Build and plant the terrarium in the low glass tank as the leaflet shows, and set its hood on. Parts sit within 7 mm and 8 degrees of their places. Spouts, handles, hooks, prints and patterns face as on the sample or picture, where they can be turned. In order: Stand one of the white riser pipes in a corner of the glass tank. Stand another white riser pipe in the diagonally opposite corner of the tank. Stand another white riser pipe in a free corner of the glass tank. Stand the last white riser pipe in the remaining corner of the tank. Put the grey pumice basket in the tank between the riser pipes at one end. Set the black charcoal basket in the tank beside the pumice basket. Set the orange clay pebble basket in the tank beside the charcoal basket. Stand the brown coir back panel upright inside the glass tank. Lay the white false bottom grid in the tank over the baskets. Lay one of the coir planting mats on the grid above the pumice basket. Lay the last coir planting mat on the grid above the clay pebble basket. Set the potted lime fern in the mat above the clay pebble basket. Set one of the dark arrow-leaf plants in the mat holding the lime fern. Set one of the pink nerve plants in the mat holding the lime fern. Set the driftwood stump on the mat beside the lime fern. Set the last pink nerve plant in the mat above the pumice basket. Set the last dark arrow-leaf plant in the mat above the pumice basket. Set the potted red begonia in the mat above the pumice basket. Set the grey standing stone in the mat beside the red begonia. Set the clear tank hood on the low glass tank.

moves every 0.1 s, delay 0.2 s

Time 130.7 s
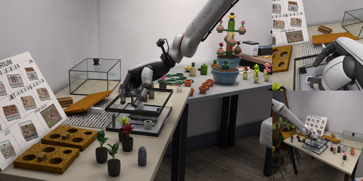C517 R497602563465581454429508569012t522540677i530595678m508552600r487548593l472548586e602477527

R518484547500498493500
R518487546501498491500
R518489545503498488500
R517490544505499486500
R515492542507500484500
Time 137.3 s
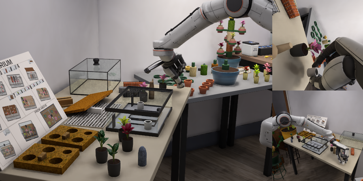C517 R555614667554582520485486598003t521545676i531587679m508552600r487548593l472548586e590512555

R486469463499495500500
R484474457500495500500
R483479453500494499500
R482483452499493499500
R482488451499494500500
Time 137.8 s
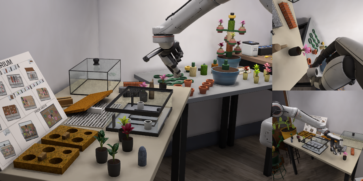C517 R548598651551582526476485596003t521545676i531587679m508552600r487548593l472548586e593494543

R481491450499494500500
R481494450499493499500
R481496450499494499500
R483499453498495500500
R483500455498495500500
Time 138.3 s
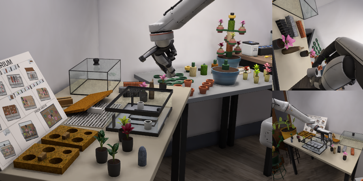C517 R537591625548582533463485591003t521545676i531587679m508552600r487548593l472548586e594482527

R485503459499496500500
R486507461499496500500
R489514469499497500500
R492519478
R497524489
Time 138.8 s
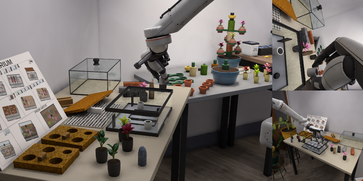C517 R528592601544582537454486588003t521545676i531587679m508552600r487548593l472548586e593479517

R500526497
R501525500499499500500
R502521500
R502519500
R501517500
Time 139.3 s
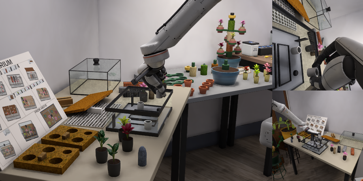C517 R525605595544582537452487587003t521545676i531587679m508552600r487548593l472548586e587484517

R501513500
R501509500
R501504500
hold
hold
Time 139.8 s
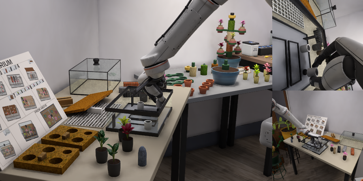C517 R525614595544582537452487587003t521545676i531587679m508552600r487548593l472548586e583488518

hold
hold
hold
R502499501
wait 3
R501500499501500500500
R501501499502500499500
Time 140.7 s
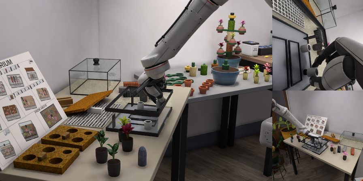C517 R525614595544582537452487587003t521545676i531587679m508552600r487548593l472548586e583488518

R501502499
R500503499501500500500
R501503499
R501503499
R501503500
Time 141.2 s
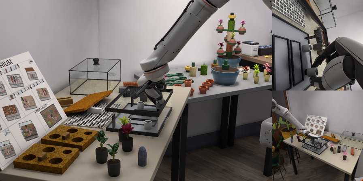C517 R525616595545581539452485587003t521545676i531587679m508552600r487548593l472548586e582490518

R501504500
hold
hold
hold
hold
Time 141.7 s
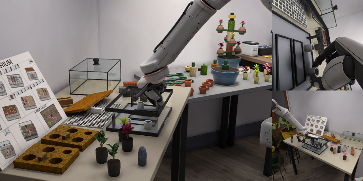C517 R525618595545581539452485586003t521545676i531588679m508552600r487548593l472548586e581491518

R501496500
R501493500
R501491500
R501492500
R501494500
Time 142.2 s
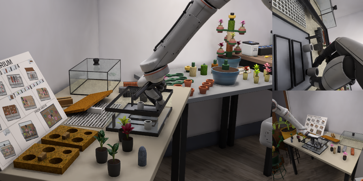C517 R525616595545581539452485586003t521545676i531588679m508552600r487548593l472548586e581490518

hold
hold
hold
R501500500499500500500
R502502500498500500500
R502502500497500500500
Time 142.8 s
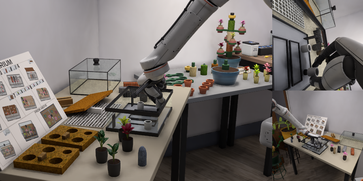C517 R525615595545581539452485586003t521545676i531588679m508552600r487548593l472548586e582489518

R502502500
R501502500499500500500
R502504500
R502504500
R501504500
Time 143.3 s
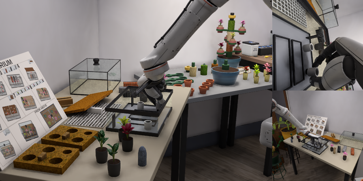C517 R525616595545582536452488587003t521545676i531588679m508552600r487548593l472548586e582489519

hold
hold
hold
R502497500
R502494500
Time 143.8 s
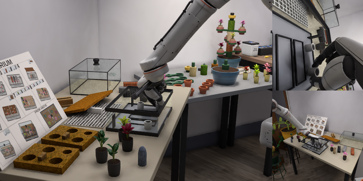C517 R525618595545582536452488587003t520545676i531588679m508552600r487548593l472548586e581490519

R502493500
R502493500
R501495500
hold
hold
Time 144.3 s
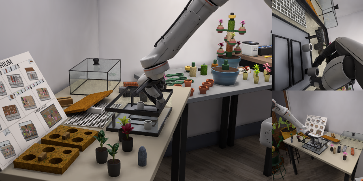C517 R525615595545582536452488587003t521545676i531588679m508552600r487548593l472548586e583489519

hold
R502500500499500500500
R501501500
R501501500499500500500
R501502499499500500500
R501502500499500500500
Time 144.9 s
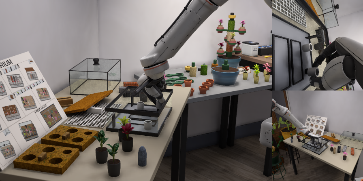C517 R525616595545582535452489587003t521545676i531588679m508552600r487548593l472548586e583489519

R501503500
R502503500
R502503500
hold
R501501500
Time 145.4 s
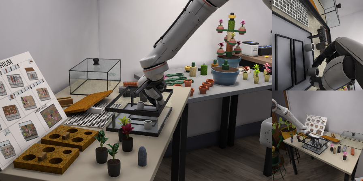C517 R525617595545582534452491587003t521545676i531588679m508552600r487548593l472548586e582490519

hold
hold
R502497500
R502494500
R502492500
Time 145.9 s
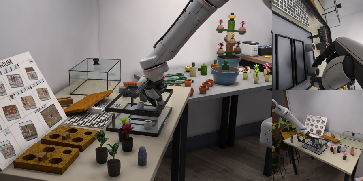C517 R525618595545582534452490587003t520545676i531588679m508552600r487548593l472548586e582490519

R501492500
R501495500
hold
hold
R500500502498500500500
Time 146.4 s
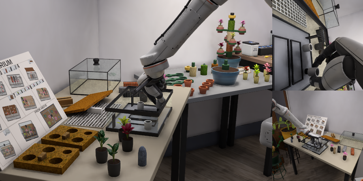C517 R525615595545582534452491587003t521545676i531588679m508552600r487548593l472548586e583488519

R500501504496500500500
R500501503
R500502501
R501503500
R502504500
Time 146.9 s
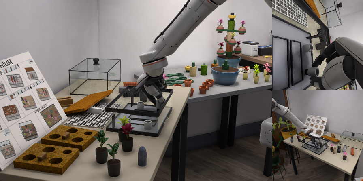C517 R525616596546583531452494588003t521545676i531588679m508552600r487548593l472548586e583489520

R502504500
R501503500
R501502500
hold
hold
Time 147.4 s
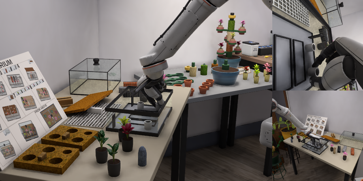C517 R525618596546583531452494587003t521545676i531588679m508552600r487548593l472548586e582490521

hold
Rt501492500i500503500
Rt503492500
Rt503492500i499503500
Rt500497500i499503500
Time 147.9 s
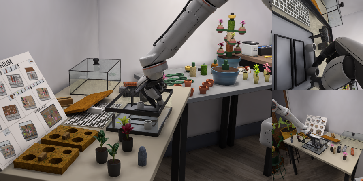C517 R525619596546583531452494587005t521544676i531588679m508552600r487548593l472548586e582490521

Rt498501500i500503500
Rt498503500i500503500
Ri500503500
Ri500503499
hold
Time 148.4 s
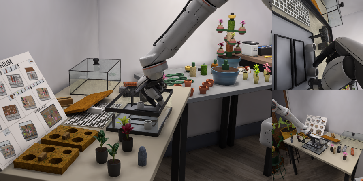C517 R525619596545583531452494587013t522538676i530594679m508552600r487548593l472548586e582490521

Ri500500499
hold
hold
R501491500
R501481500
R501472499
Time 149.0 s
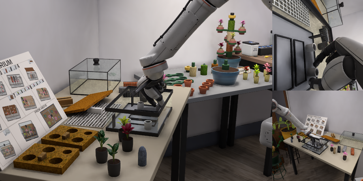C517 R525619596545583531452494587013t521539676i530596678m508552600r487548593l472548586e582490521

R501468499
R501469500
R501474500
R502485500
R501495500
